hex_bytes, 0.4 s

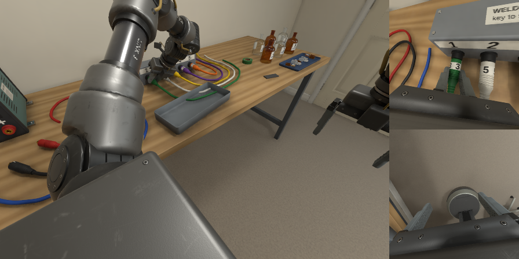R 344 277 237, 0 100 0, 62 0 -79, 110. L -200 368 718, -62 76 21, 71 43 56, 24. Camera 1228, 0 70 72, 100 0 0

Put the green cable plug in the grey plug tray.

8008018008008008000008037EC7F7503801615FF1
